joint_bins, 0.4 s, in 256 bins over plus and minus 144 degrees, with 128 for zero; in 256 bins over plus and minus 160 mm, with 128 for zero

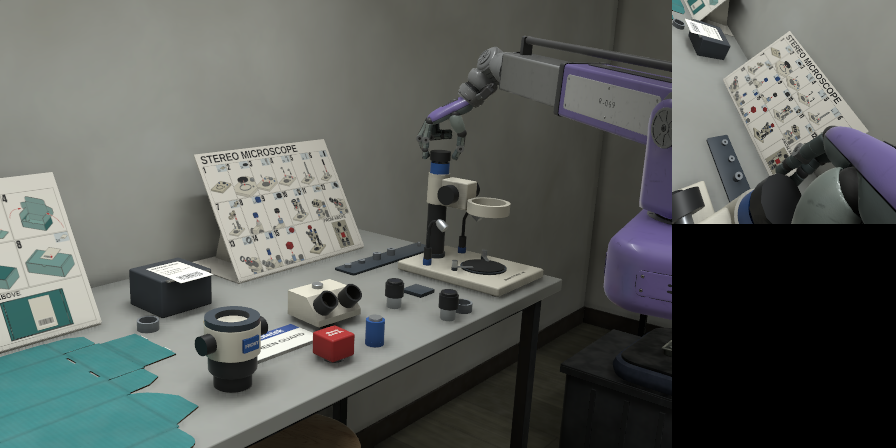R joints 43 94 224 33 -78 -66, 659 -430 270, -1 -1 -100, 93 36 -1, 52, tips 15 15 122, 24 83 123, 6 80 123, -9 31 78, -18 32 70. Torso joints 700. Base. Camera -48 1162 530, 51 -82 -24, -85 -53 3

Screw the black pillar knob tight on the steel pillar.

128 128 137 129 125 123 117 128 128 128 128 128 128 128 124 128 128 128 128 128 128 128 128 128 128 128
